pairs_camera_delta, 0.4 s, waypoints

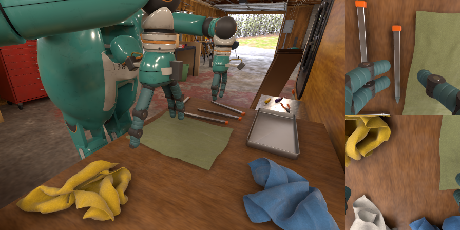R -28 19 388, -3 91 41, 53 -34 78, 126, tips 0 -75 146, 12 74 147, -12 74 147. L 171 -78 716, -3 91 40, -46 35 -82, 33, tips 0 27 146, 12 -23 147, -12 -23 147. Base. Camera 1138, 3 -91 -41

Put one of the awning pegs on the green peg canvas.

R: position x=+0 y=+0 z=+0 | L: position x=-32 y=+35 z=+44 rotation rx=+0.2 ry=-2.5 rz=-1.0 grip=-3 thumb thumb_x=+0 thumb_y=-3 thumb_z=-1 index index_x=+0 index_y=+0 index_z=-1 middle middle_x=+0 middle_y=+0 middle_z=-1
